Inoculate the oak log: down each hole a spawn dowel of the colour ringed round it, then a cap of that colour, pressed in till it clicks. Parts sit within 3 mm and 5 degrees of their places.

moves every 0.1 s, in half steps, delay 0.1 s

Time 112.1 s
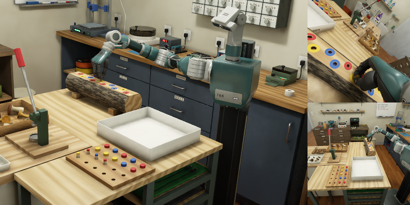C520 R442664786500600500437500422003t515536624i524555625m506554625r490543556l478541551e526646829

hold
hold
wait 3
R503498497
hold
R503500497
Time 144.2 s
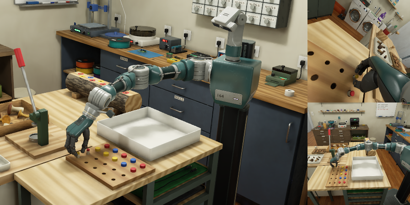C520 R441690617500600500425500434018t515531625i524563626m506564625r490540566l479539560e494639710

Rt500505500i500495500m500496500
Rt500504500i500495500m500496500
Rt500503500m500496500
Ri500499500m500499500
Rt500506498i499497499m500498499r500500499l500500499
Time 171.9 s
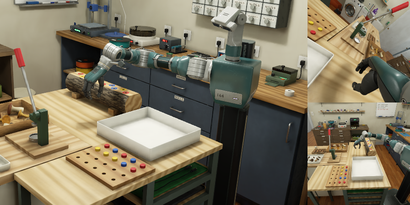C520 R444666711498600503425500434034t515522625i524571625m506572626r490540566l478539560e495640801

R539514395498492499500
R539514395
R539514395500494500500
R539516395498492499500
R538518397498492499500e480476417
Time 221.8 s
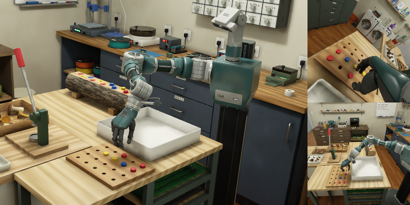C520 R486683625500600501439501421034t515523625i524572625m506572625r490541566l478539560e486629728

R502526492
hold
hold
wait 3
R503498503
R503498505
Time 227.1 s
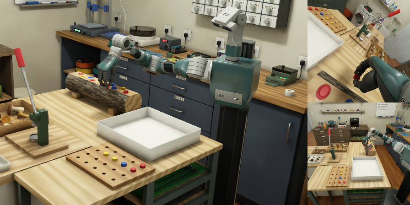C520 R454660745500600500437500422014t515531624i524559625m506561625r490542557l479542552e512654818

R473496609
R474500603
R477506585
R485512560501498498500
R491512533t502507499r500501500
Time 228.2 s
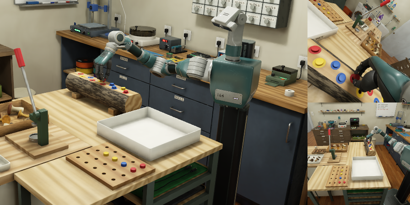C520 R447662774500600501438500422014t516531625i524559625m506561625r490543557l479542552e521658824

R501500496t500507498
R502500494
hold
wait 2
R498506501
R495512503
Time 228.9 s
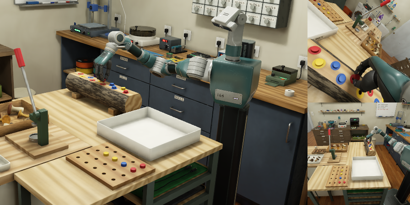C520 R446662774500600501438500422014t516531625i524559625m506561625r490543557l479542552e521658824

R496514501
R500514500
R502516499
R502514499e502512499
R502508499
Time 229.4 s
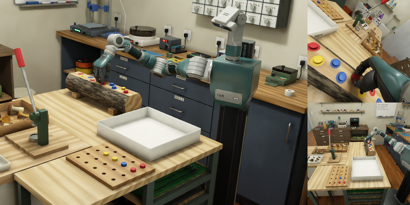C520 R446667774500600501438500422014t516531625i524559625m506561625r490543557l479542552e522658824

hold
R501500498
hold
Rt499505498i500498499m500498499
Rt500502500i500499500m500499500
R501498498t500499500i500501500m500501500
Rt500499500i500502500m500502500
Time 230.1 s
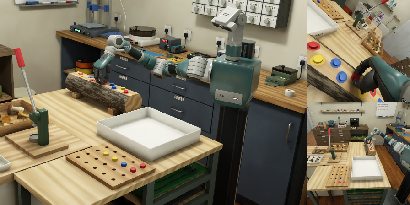C520 R446667774500600501438500422015t516530625i524559626m506561625r490543557l479542552e522660824

R502498499t500498500i500502500m500502500
Rt500498500i500503500m500503500
R503496497t500495500i500507500m500506500r500499501l500499501
R503486497t500493500i500510500m500508500r500500503l500498503
R504474499r500498506l501498503
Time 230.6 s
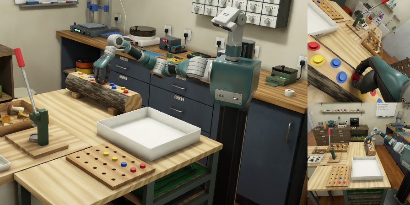C520 R446667774500600501438500422024t516526625i524565625m506566625r490542558l478541552e522660824

R513476512t499497500l500499505
R524484526r500500503
R524494526r500500502l500500504
R516500515r500500502l500500502
R507502504
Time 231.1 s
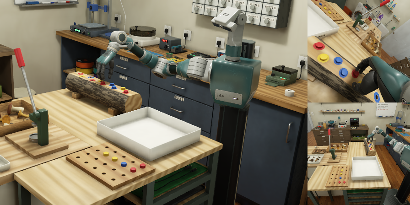C520 R449663779500600501438500422034t515522625i524571626m507571625r490541564l478539558e524659825

Rl501500501
Rr500500501
hold
R502502499
R502510499
R502518499
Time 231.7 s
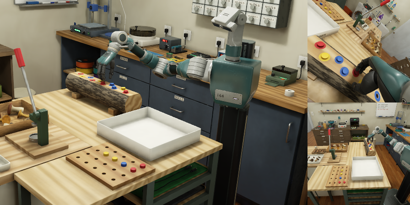C520 R450663779500600501438500422034t515522625i524571626m507571625r490541566l479539560e525659826

R502524501
R505530504e511520499
R505540506e515522500
R505550506
R504550507
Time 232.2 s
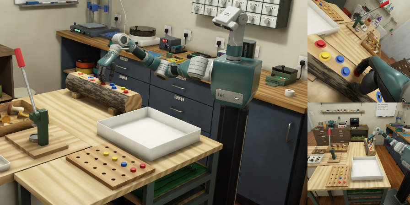C520 R450665779496600498438496422034t515522625i523571624m506570624r490541566l479539560e526662826

Rm500502502
hold
hold
R501530504i501501503m501503503
R499512502
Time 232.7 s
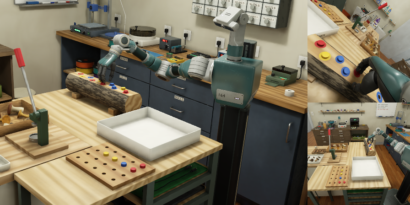C520 R450666779495600496438494422034t515522625i523571624m506570624r490541566l479539560e527663826

R498492501
R500476492
R507470454m500502501
R517472411i500500499m500499499e465482484
R519486385e461486478
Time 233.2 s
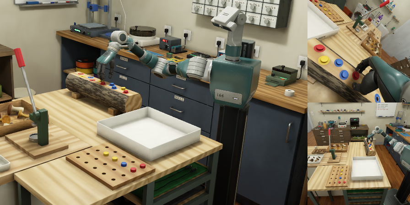C520 R450661774500600500438500422035t515522625i524572627m507573627r490541566l479539560e524659825

R516494380500502500500e459484476
R516500380e458478473
R517504382e456476471
R517508382e455472468
R517510382e451470461
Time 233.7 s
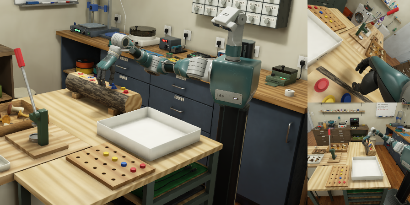C520 R454660744500600500437500422035t515522625i524572626m507572626r490541566l479539560e513654819

R517512382
R517514384
R517516384500502500500
R517518384
R517520384
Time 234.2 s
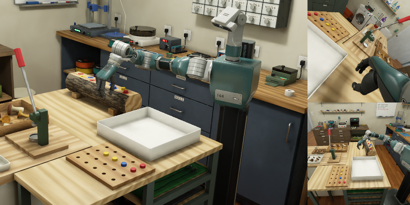C520 R457664714501600501437501423035t515522625i524572626m507572626r490541566l479539560e499645807

R519520385
R518522387
R518522387
R516524386499502502500
R518524387e473468405
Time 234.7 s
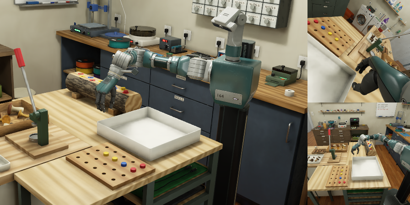C520 R461670684501600501436501423035t515522625i524572626m507572626r490541566l479539560e487636786

R518526389
R518522389
R518528389
R518530389498500501500
R517532390
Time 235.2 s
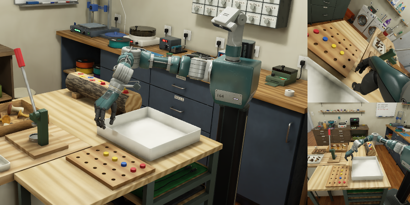C520 R464677655501600501436502423035t515522625i524572626m507572626r490541566l479539560e482629759

R517532390498502501500e512496393
R517532397
R516532409
R511530432499500502500
R507522454
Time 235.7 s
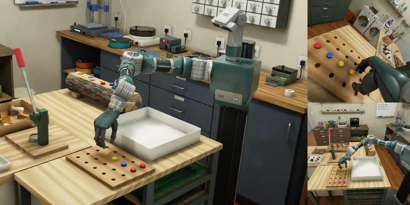C520 R468686628501600501435501424035t515522625i524572626m507572626r490541566l479539560e485629732

R504512478
hold
hold
hold
hold
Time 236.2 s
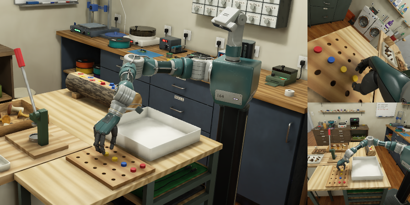C520 R468688624500600500435500424035t515522625i524572626m507572626r490541566l479539560e487631726

hold
R503498503
R505496506
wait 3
R502510501t500503500i499497500m500497500
R502518501t501505499i499496499m499497499r500500499l500500499
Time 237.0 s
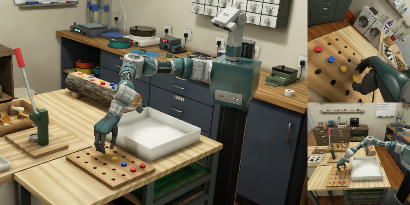C520 R468688624500600500435500424035t515522625i524572626m507572626r490541566l479539560e487631726

R502522501t500503500i500496500m500497500r500499500l500499500
R502518501t500505500i500494500m500494500
Rm500495500
R503504503t500505500i500494500m500494500
Rt500505500i500495500m500495500l500501500
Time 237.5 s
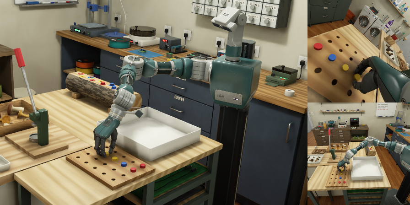C520 R468692624500600500435500424022t515528625i524565626m507565626r490540566l479538560e487633726

Rt500505500m500496500
Rt500502499i500498499m500499499
Rt500506498i499497499m500497498r500501498l500500498
Rr500500497l501500497
Rt500507498i500497499m500495498
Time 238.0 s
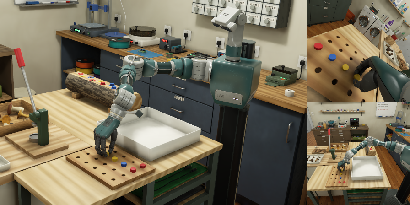C520 R468692624500600500435500424015t515531624i524561625m507563625r490540566l478539559e487633726

R502498501i500497499r500500497l501501497
R502490501r500500497
R504478501l500500498
R504462501r500500497l500500498
R502452507
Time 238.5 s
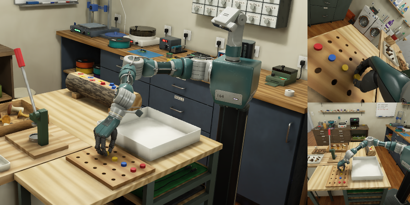C520 R468691624500600501435500424014t515532624i524560625m507562625r490540561l479540555e487632726

R495450538e489478537
R489456574r500501499l500501499e481478574
R485462602
R485468610
R485472610r499501499l500501499
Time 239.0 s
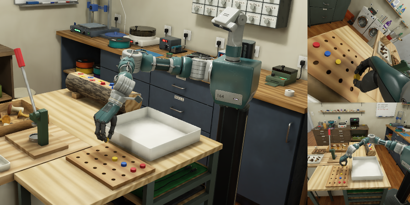C520 R466680637500600500435500424014t515532624i524560625m507562625r490541559l478541553e483628739

R485474610
R482474611
R482474611
R484476612
R484478612
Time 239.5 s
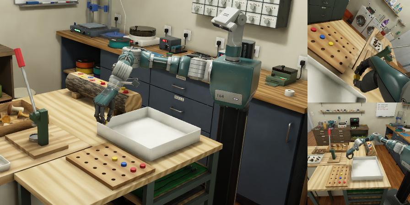C520 R461674666499600500435500424014t515532624i524560625m507562625r490541558l478542552e483631767

R484478612
R484476612
R484476612
R482480611
R482480611
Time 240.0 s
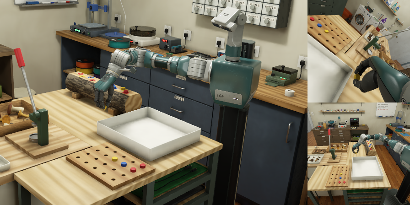C520 R457668694499600500435499424014t515532624i524560625m507562625r490541558l478542552e490638792

R484480612501500498500e546540570
R484480612e547544561
R484482612
R482482611
R482484611
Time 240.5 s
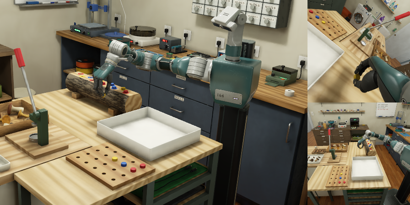C520 R452664723500600500435500424014t515532624i524560625m507562625r490541558l478542552e502647809

R484484612e543532538
R484484614e539532530
R482486611
R482488611
R482492611
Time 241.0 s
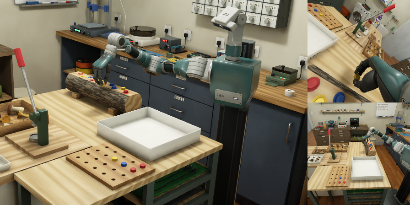C520 R448660752500600500435500424014t515532624i524560625m507562625r490541558l478542552e513655819

R482494611e525512515
R485500604e519510512
R485506594e516510509
R490514570
R494518542
